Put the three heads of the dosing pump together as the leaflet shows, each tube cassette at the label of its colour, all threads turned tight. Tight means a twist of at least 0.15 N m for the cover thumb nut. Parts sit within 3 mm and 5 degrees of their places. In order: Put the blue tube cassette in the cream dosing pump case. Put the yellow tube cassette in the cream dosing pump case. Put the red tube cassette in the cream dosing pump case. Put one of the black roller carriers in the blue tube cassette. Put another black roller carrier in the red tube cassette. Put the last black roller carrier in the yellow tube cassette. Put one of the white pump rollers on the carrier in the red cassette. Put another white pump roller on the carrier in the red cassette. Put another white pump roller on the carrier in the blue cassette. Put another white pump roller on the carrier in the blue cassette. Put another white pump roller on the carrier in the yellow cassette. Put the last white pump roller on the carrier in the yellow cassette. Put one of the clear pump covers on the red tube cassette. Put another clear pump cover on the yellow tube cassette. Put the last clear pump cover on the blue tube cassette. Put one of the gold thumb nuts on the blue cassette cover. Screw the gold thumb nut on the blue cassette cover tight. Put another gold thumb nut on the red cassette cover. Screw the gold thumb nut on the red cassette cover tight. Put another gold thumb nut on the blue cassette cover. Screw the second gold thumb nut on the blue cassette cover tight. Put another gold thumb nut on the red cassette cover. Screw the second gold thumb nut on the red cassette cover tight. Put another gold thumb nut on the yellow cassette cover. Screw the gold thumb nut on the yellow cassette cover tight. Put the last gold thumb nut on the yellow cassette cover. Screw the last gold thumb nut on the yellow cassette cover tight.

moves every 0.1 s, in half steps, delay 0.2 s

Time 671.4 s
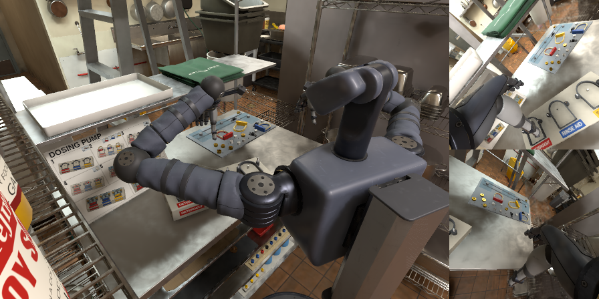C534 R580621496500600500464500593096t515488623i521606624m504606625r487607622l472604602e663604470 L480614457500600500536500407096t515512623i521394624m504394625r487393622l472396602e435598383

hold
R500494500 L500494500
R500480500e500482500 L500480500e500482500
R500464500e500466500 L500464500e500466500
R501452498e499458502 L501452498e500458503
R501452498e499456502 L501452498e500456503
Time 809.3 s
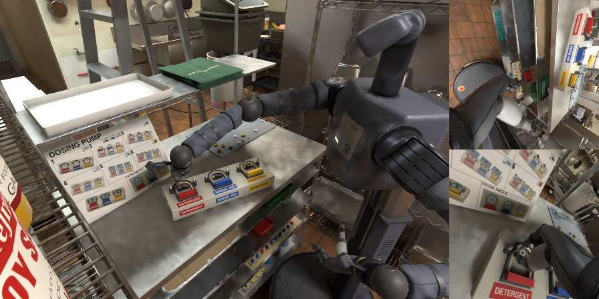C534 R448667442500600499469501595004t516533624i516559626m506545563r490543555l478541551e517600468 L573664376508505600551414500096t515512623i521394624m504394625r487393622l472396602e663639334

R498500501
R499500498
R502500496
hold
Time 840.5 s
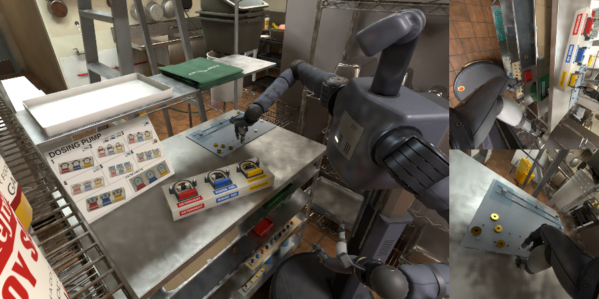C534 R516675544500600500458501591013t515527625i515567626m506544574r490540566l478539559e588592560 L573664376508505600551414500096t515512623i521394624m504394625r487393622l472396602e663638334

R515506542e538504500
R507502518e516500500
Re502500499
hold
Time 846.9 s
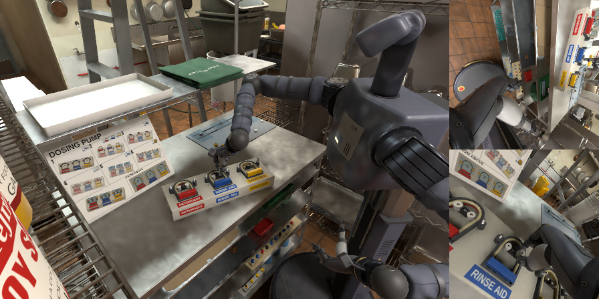C534 R489666462501600500445500583004t516533625i516559626m506545562r490543555l478542551e525593514 L573664376508505600551414500096t515512623i521394624m504394625r487393622l472396602e663639334

R500502503
R498500501
R499500498
R500500497
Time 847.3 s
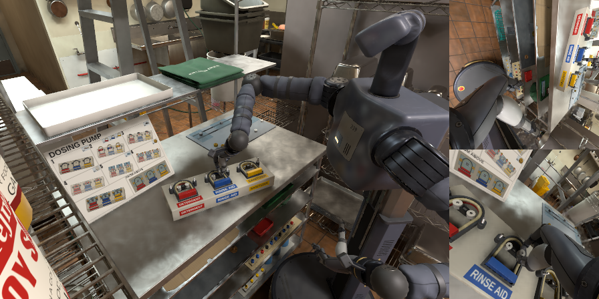C534 R489666463501600500445500583004t516533625i516559626m506545562r490543555l478542551e525594514 L573664376508505600551414500096t515512623i521394624m504394625r487393622l472396602e663639334

R503500498
R503500500
hold
R500500503
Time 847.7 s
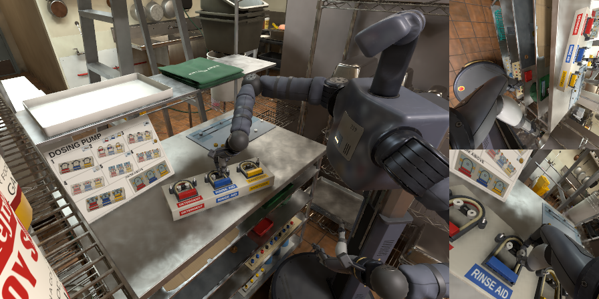C534 R490667462501600500445500583004t516533625i516559626m506545562r490543555l478542551e525594514 L573664376508505600551414500096t515512623i521394624m504394625r487393622l472396602e663639334

R497502502
R498504501
R502504499
R502504499
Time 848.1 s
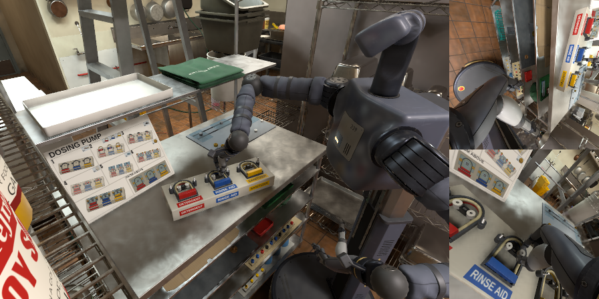C534 R490667463501600500445500583004t516533625i516559626m506545562r490543555l478542551e525594514 L573664376508505600551414500096t515512623i521394624m504394625r487393622l472396602e663639334

hold
hold
hold
R500504500
R500510500
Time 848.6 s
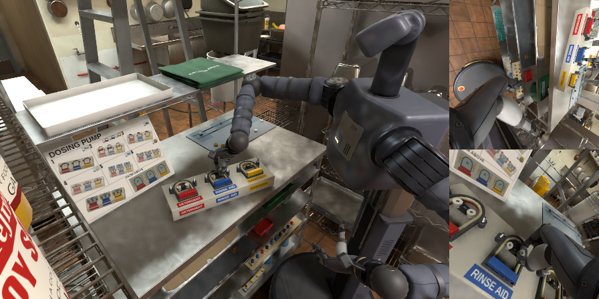C534 R490667462501600500445500583004t516533625i516559626m506545562r490543555l478542551e525594514 L573664376508505600551414500096t515512623i521394624m504394625r487393622l472396602e663639334

R500510500
R500506500
R500504500
hold
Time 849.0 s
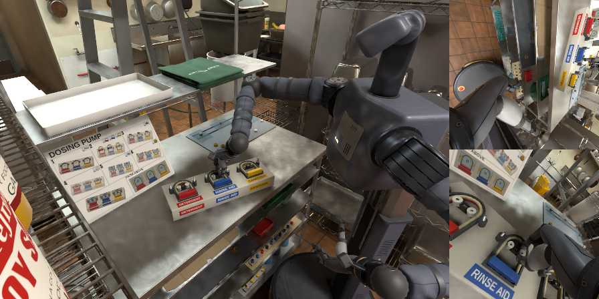C534 R490669462501600500445500583004t516533625i516559626m506545562r490543555l478542551e525595514 L573664376508505600551414500096t515512623i521394624m504394625r487393622l472396602e663639334

hold
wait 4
Rt501505499i501495499
Rt500501500i500499500
Rt500498500i500501500
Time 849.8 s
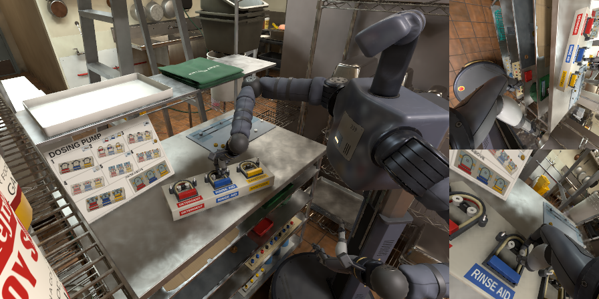C534 R490669462501600500444500583004t516533625i516560626m506545562r490543555l478542551e525595514 L573664376508505600551414500096t515512623i521394624m504394625r487393622l472396602e663639334

Rt500497500i500503500
Rt500496499i499504499
Rt500494499i499507499m500500502r500499502l500499501
Rt500496500m500497504r501496503l501498505
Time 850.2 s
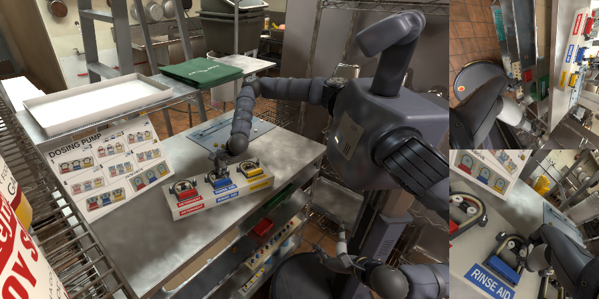C534 R490669462501600500445500583010t515529625i515563626m506545562r490543556l478542551e525595514 L573664376508505600551414500096t515512623i521394624m504394625r487393622l472396602e663639334

Rt500498500m500499505r500499505l500499504
Rm500499508r500499504l501498504
Rt500501500i500503501r500500506l501499504
R498490501i500503501m500500505l501499504
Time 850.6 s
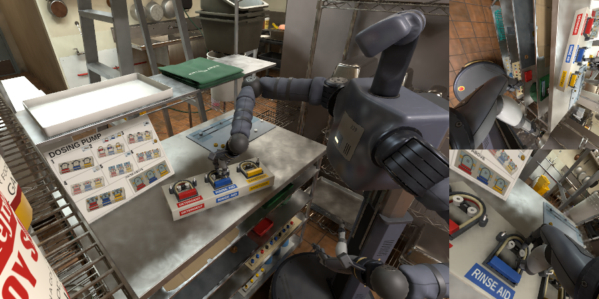C534 R490669462501600500444500583013t515526624i515566625m507543570r490541561l478539556e525595514 L573664376508505600551414500096t515512623i521394624m504394625r487393622l472396602e663639334

R500472500r500500504
R506460511500498500500m500500502
R512456528500492500500i500499500l500500501
R522466554500484500500e535470564
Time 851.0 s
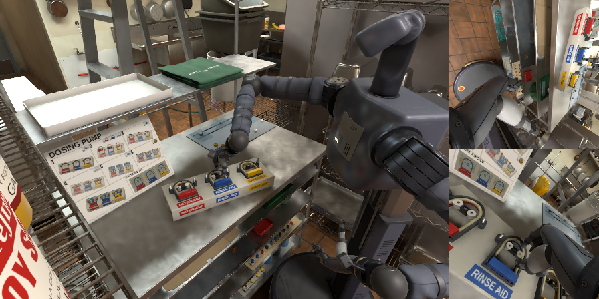C534 R490663464501600500443500582014t515527625i515569626m507543573r490540566l479539559e525593516 L573664376508505600551414500096t515512623i521394624m504394625r487393622l472396602e663639334

R534484581500478500500e558476586
R540502596500474500500e578486601
R542512597500474500500i500499500
R540516596500474500500
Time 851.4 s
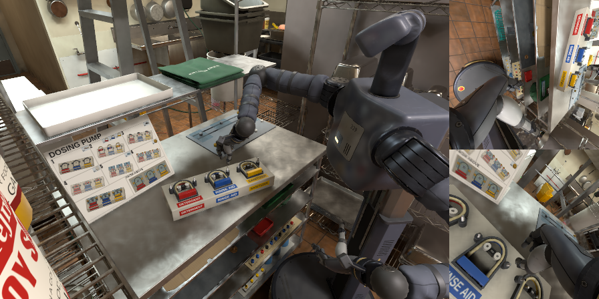C534 R496660479501600500432500573014t515527625i515568626m507543574r490540566l479539560e537588533 L573664376508505600551414500096t515512623i521394624m504394625r487393622l472396602e663639334

R542518594500474500500
R542516594500474500500
R540516596500474500500
R542518597500474500500
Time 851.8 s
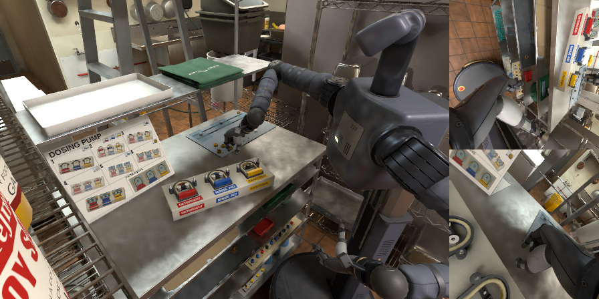C534 R506664502501600500417500556013t515527625i515567626m507543574r490540566l479539560e563590552 L573664376508505600551414500096t515512623i521394624m504394625r487393622l472396602e663638334

R542518597500474500500
R540516596500474500500e649514517
R540516596500474500500e645518505
R542516594498474501500e627512493
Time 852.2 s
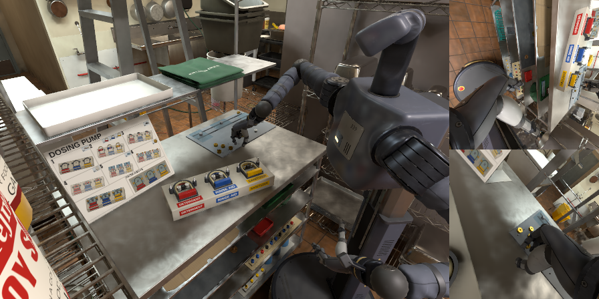C534 R515668524501600500408501538013t515527625i515567626m507543574r490540566l479539560e595592561 L573664376508505600551414500096t515512623i521394624m504394625r487393622l472396602e663639334

R543516596498472501500e608500485
R542516597500472500500
R540514596500474500500
R538514590500476500500
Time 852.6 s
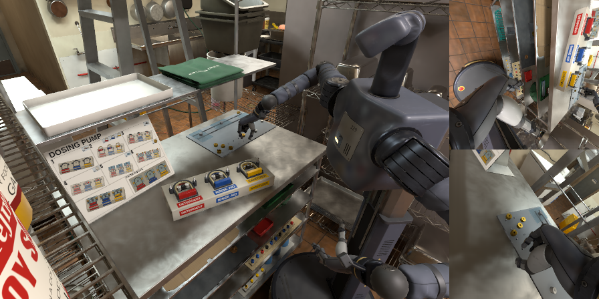C534 R524671542501600500402501521013t515527625i515567626m507543574r490540566l479539560e619592558 L573664376508505600551414500096t515512623i521394624m504394625r487393622l472396602e663639334

R532512579501478502500
R529510572501480502500e508474497
R528510570500480500500e510500497
R529510572500480500500e519528495
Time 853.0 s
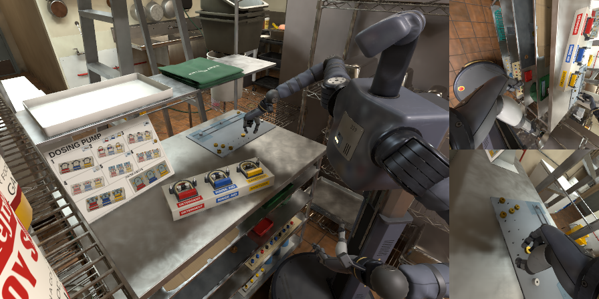C534 R531674560500600500400500505013t515527625i515567626m507543574r490540566l479539560e624585557 L573664376508505600551414500096t515512623i521394624m504394625r487393622l472396602e663639334

R529510569500480500500e521544491
R527510560500482500500
R521508549501484502500
R511504527501490502500
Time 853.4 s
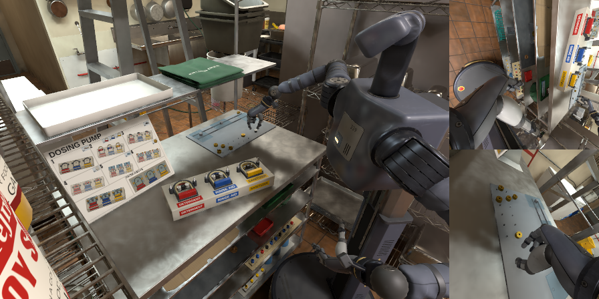C534 R537676575500600499400500491013t515527625i515567626m507543574r490540566l479539560e627593556 L573664377508505600551414500096t515512623i521394624m504394625r487393622l472396602e663639334

R503500508
hold
hold
hold
hold
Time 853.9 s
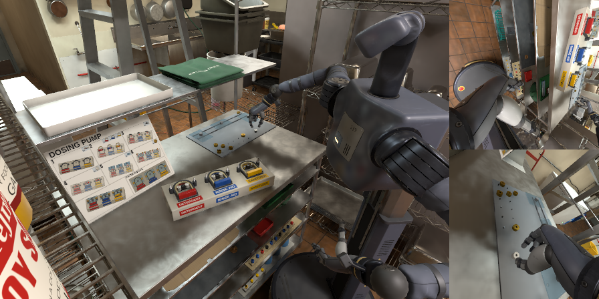C534 R539677579499600500401499487013t515527625i515567626m507543574r490540566l479539560e628595555 L573664376508505600551414500096t515512623i521394624m504394625r487393622l472396602e663639334

hold
R500512500
R501522502500500497500
R500526500
R500524500
R500518500
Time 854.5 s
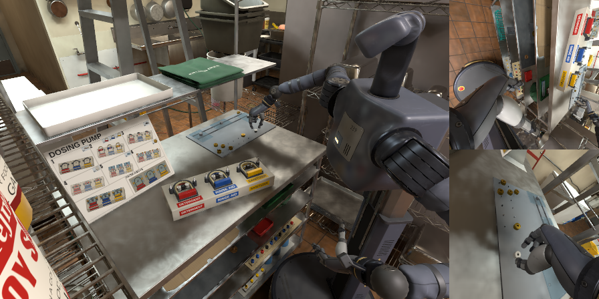C534 R539680579501600500401501487013t515527625i515567626m507543574r490540566l479539560e626596556 L573664376508505600551414500096t515512623i521394624m504394625r487393622l472396602e663639334

R500510500
R500506500
hold
hold
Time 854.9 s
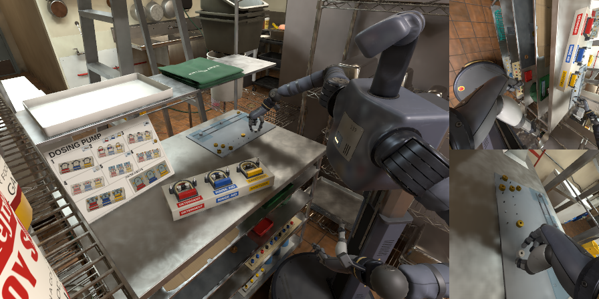C534 R539683579501600500401501487013t515527625i515567626m507543574r490540566l479539560e625597556 L573664376508505600551414500096t515512623i521394624m504394625r487393622l472396602e663639334

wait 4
Rt500505500i500494500
hold
Rt499505500i500493500
Rt500505500i501493500
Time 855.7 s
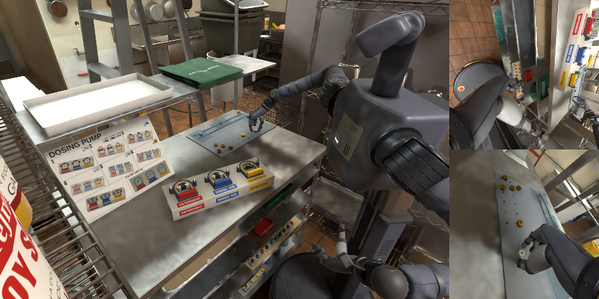C534 R539684579501600500401501487008t515530625i515563626m507543574r490540566l479539560e625597556 L573664376508505600551414500096t515512623i521394624m504394625r487393622l472396602e663639334

Rt500503500i501495500
Rt501504498i501495498l500500499
Rt501509497i501491496m500500497r500500497l501501498
R500500500t501510496i501491496l501500497
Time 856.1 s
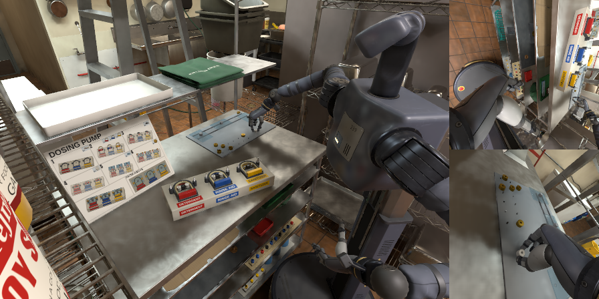C534 R539684579501600500401501487005t515531625i516560627m507543574r490540566l479539560e625597556 L573664376508505600551414500096t515512623i521394624m504394625r487393622l472396602e663639334

R500492500t501511497i501491497m500500497r500500497l501501497
R500478500m500500497r500500497
R494476487500504500500t502510498m500500497r500500497l500500498
R481482464500514500500m500500497r500500497l500500498
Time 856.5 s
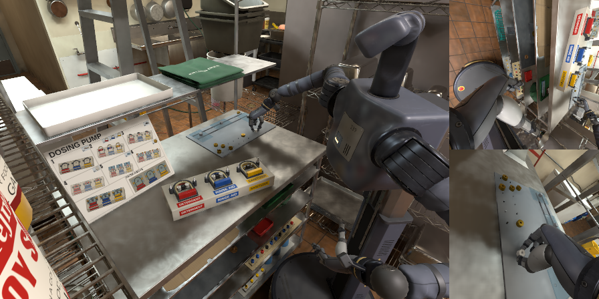C534 R539681579501600500401501487003t515533624i516559625m507543570r490540562l479540556e626596556 L573664376508505600551414500096t515512623i521394624m504394625r487393622l472396602e663639334

R475488449500520500500
R473492447500520500500m500500497r500501497l500501498
R475492449500520500500
R475492446500520500500e481474505
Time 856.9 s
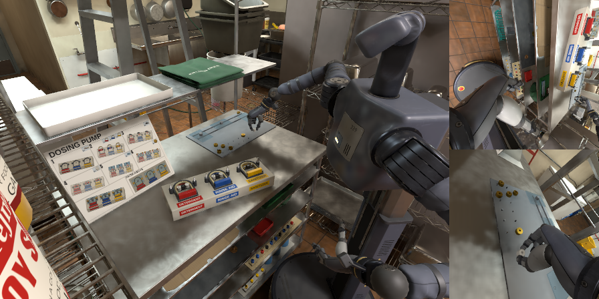C534 R535679571501600500400501497003t515533624i516559625m507544568r490540559l479540554e623588557 L573664376508505600551414500096t515512623i521394624m504394625r487393622l472396602e663639334

R474492444497520500500m500500497r500501498l500501498
R472490446498522501500
R474492444500522500500
R469488432500526500500m500501499r499501499
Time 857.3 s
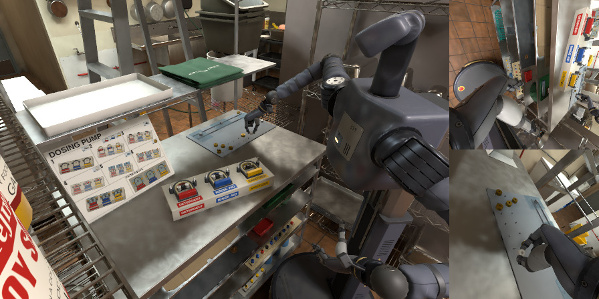C534 R529677558501600499401501514003t515533624i516559625m507544564r490542556l478541551e620586558 L573664376508505600551414500096t515512623i521394624m504394625r487393622l472396602e663639334

R467486419500534500500
R465484411500538500500
R466484409500536500500
R471484408500536500500
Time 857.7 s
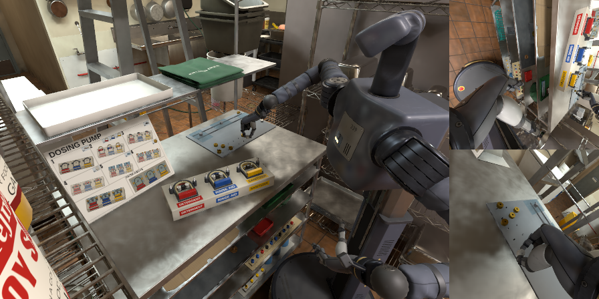C534 R522674541501600499407501537004t515533624i516559625m507545563r490542556l478541551e613592559 L573664376508505600551414500096t515512623i521394624m504394625r487393622l472396602e663639334

R478484408500538500500
R482484407500538500500
R488484408502536499500
R491484405502536499500e354492468
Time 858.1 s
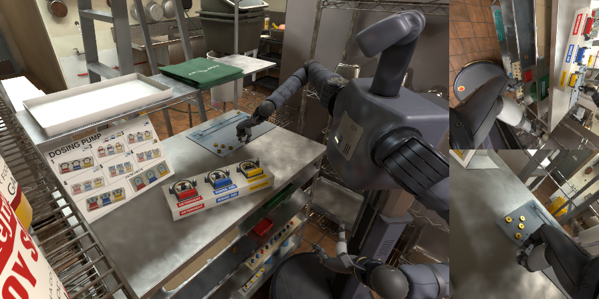C534 R517671523500600499419500558004t515533624i516559625m507545563r490542556l478541551e589592560 L573664376508505600551414500096t515512623i521394624m504394625r487393622l472396602e663639334

R491486405499536498500e351488450
R494486405499538498500
R498488404500538497500
R501490405500536497500e378500411
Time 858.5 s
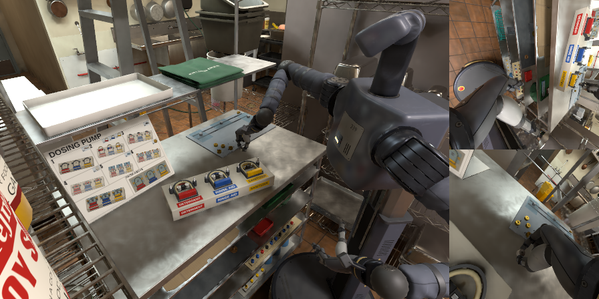C534 R515667503500600499437500578004t515533624i516559625m507545563r490542556l478541551e558591550 L573665376508505600551414500096t515512623i521394624m504394625r487393622l472396602e663639334

R505492407499536498500e394500405
R504494418499532498500
R505496435499526498500
R503496462499516498500
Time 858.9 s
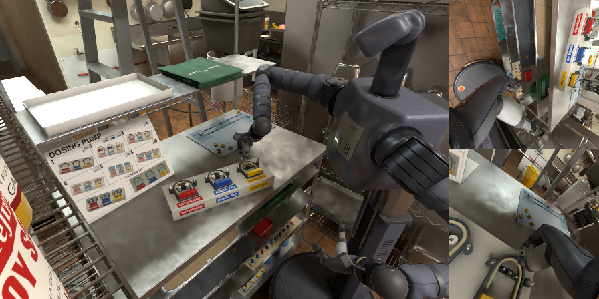C534 R515665482500600500460500592004t515533624i516559625m507545563r490542556l478541551e535592531 L573665376508505600551414500096t515512623i521394624m504394625r487393622l472396602e663639334

R502498486
hold
hold
hold
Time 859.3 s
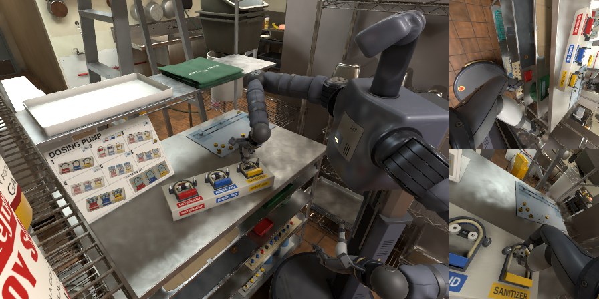C534 R516664475500600499470501595004t515533624i516559625m507545563r490542556l478541551e531593526 L573664376508505600551414500096t515512623i521394624m504394625r487393622l472396602e663639334

Rt503510497r500501500
hold
hold
R501506502
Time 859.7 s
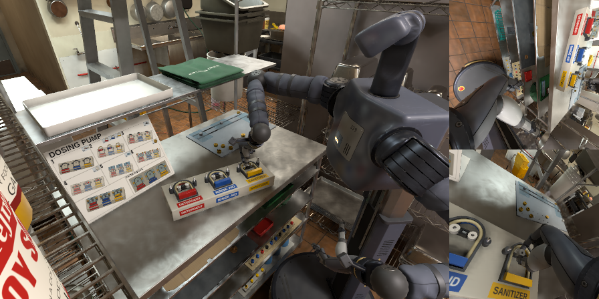C534 R516664475501600499469501595004t516533624i516559625m507545563r490543556l478541551e531593526 L573664376508505600551414500096t515512623i521394624m504394625r487393622l472396602e663639334

R501512502
R501514502
R500510500498500501500
R500504500
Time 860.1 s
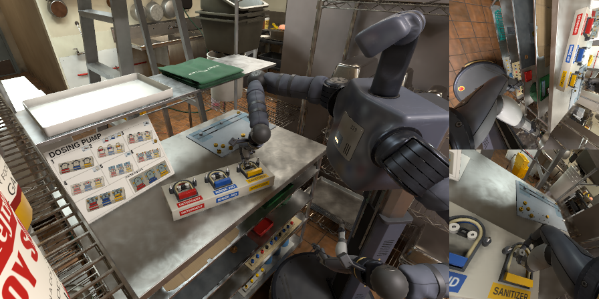C534 R516666475501600499469501595004t516533624i516559625m507545563r490543556l478541551e532594526 L573664376508505600551414500096t515512623i521394624m504394625r487393622l472396602e663639334

hold
R498500501
R499500498
hold
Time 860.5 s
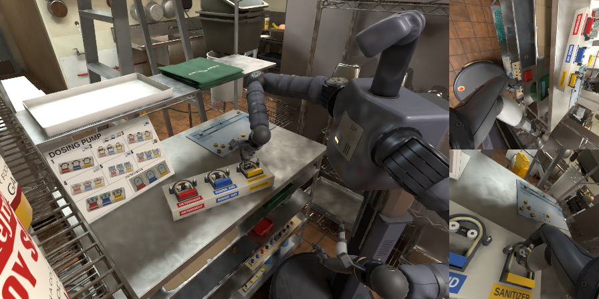C534 R516667475500600498469501595004t516533624i516559625m507545563r490543556l478541551e532595526 L573664376508505600551414500096t515512623i521394624m504394625r487393622l472396602e663639334

R502500499
R503500500
hold
R500502503
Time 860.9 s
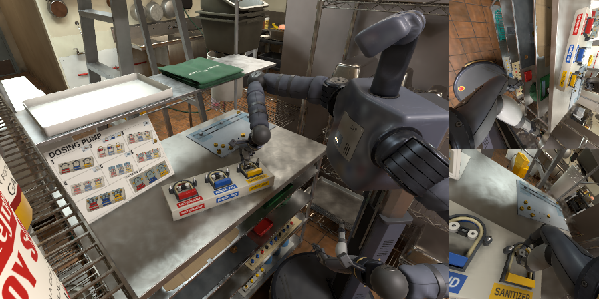C534 R516667475500600498469501595004t516533624i516559626m507545563r490543556l478541551e532595526 L573664376508505600551414500096t515512623i521394624m504394625r487393622l472396602e663639334

R497502502t500509497
R498502501
R500504497
hold
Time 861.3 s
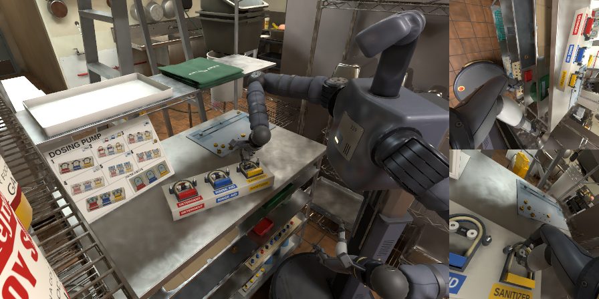C534 R516667475500600498469501595004t516533624i516559625m507545563r490543556l478541551e532595526 L573664376508505600551414500096t515512623i521394624m504394625r487393622l472396602e663639334

hold
hold
R500506500
R500510500
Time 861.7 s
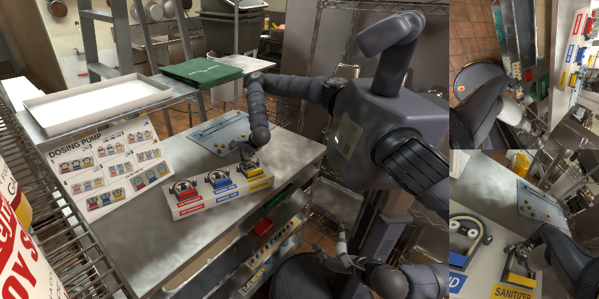C534 R516668475500600498469501595004t515533624i516559625m507545563r490543556l478541551e532595526 L573664376508505600551414500096t515512623i521394624m504394625r487393622l472396602e663639334

R500510500
R500506500
hold
hold
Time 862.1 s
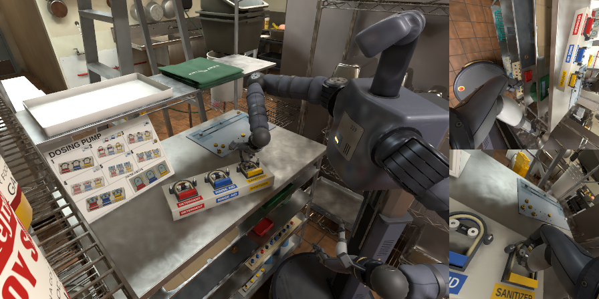C534 R516670475500600498469501595004t515533624i516559625m507545563r490543556l478541551e531596526 L573664376508505600551414500096t515512623i521394624m504394625r487393622l472396602e663639334

R500500500
hold
Rt502510497
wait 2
Rt501505499i501495499
Rt499500500i500499500
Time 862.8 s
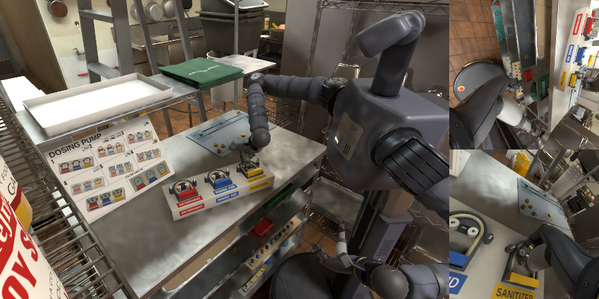C534 R516670475500600498469501595004t515533624i516559625m507545563r490543556l478541551e531596526 L573664376508505600551414500096t515512623i521394624m504394625r487393622l472396602e663639334

Rt500498500i500501500
Rt500497500i500503500
Rt500497500i499504500
Rt500495500i499507500m500500502r500499502l500499501
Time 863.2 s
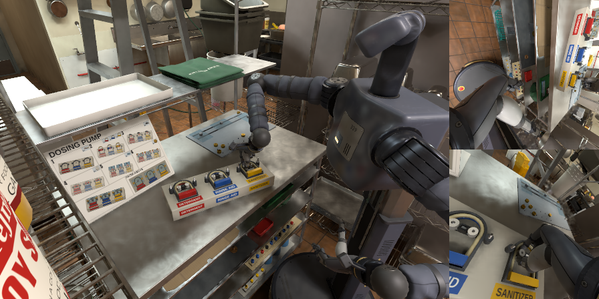C534 R516670475500600498469501595007t515530624i516561626m507545563r490543556l478541551e531596526 L573664376508505600551414500096t515512623i521394624m504394625r487393622l472396602e663639334

Rt500497500i499508500m500497504r500500504l501497503
Ri499508500m499499507r500499505l501498505
Ri499508500m499500504r500497505
Rm500500503r500497504l500500502
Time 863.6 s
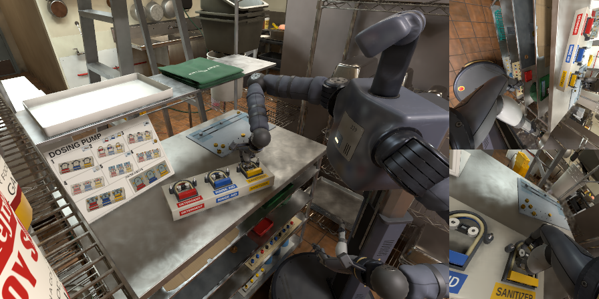C534 R516670475500600498469502595011t515527624i515564625m507543567r490543560l479539554e531596526 L573664376508505600551414500096t515512623i521394624m504394625r487393622l472396602e663639334

R497490502i499507501m500500502r500498503l500500502
R497470502501500502500i499507501m500500502r500500502
R502468516i500506501m500500502r500500502l501500502
R512484541i500499500m500500502e528480539
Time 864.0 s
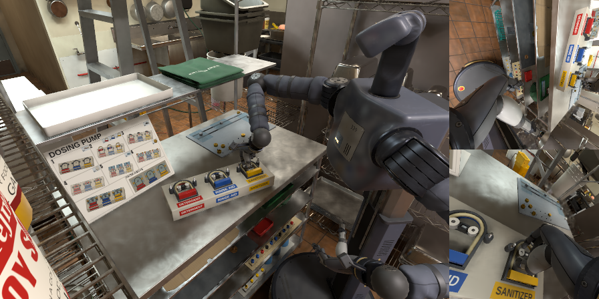C534 R516668475500600499470501595014t515526624i515569625m507543570r490540564l478539557e532595526 L573664376508505600551414500096t515512623i521394624m504394625r487393622l472396602e663639334

R518498568500498500500i500496500m500500502r500500501l500500502
R524504588500496500500i500495500m500500502
R527506601
R527510601500498500500m500501502
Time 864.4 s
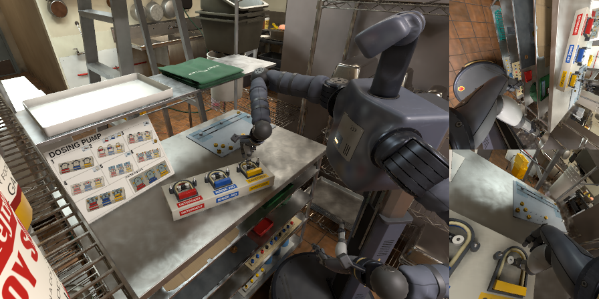C534 R519665488499600499468501595014t515526624i515569625m507543573r490540566l478539559e542592538 L573664376508505600551414500096t515512623i521394624m504394625r487393622l472396602e663639334

R526510600502496499500e610494571
R527508598e618494562
R527508598501498502500e628502552
R527510601501498502500
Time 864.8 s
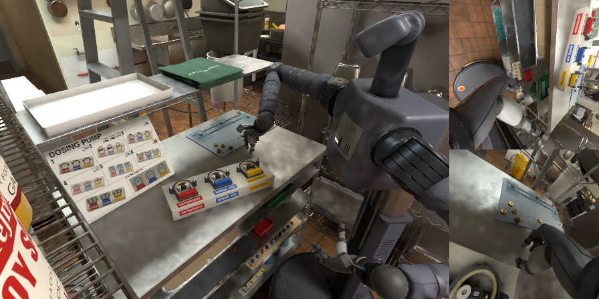C534 R524667508500600499466501594014t515526624i515567625m507544574r490540566l478539559e567591554 L573664376508505600551414500096t515512623i521394624m504394625r487393622l472396602e663639334

R527510601500496500500
R527510601
R526508600501498502500
R527508598503498500500e609506495
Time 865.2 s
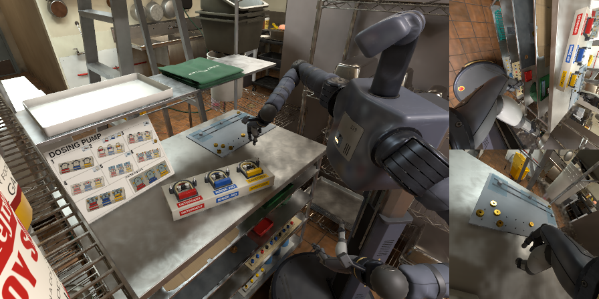C534 R530669530500600499464501593014t515526624i515567625m507544574r490540566l478539559e596593561 L573664377508505600551414500096t515512623i521394624m504394625r487393622l472396602e663639334

R526510600503496500500e599506490
R526510600e583506485
R527508601500498500500
R527510601500498500500
